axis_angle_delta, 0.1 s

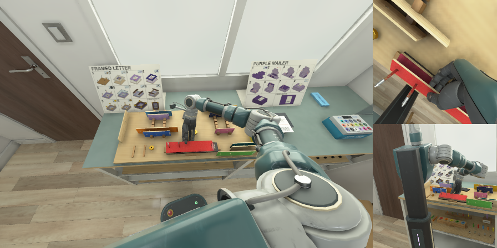R 409 -115 841, -88 32 -35, 38 5 -92, 7, tips 15 36 125, 21 58 126, 4 57 124, -13 54 121, -28 55 110. Base. Head -18 56. Camera 121 -26 1465, 53 -17 -83, -31 -95 0

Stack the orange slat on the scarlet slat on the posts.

position: 0.0 0.0 0.0; gripper: 0.8; thumb: 0.0 0.0 0.0; index: 0.0 0.0 0.0; middle: 0.0 0.1 0.0; ring: 0.0 -0.1 0.0; little: 0.0 0.1 0.0
base: 0.0 0.0 0.0
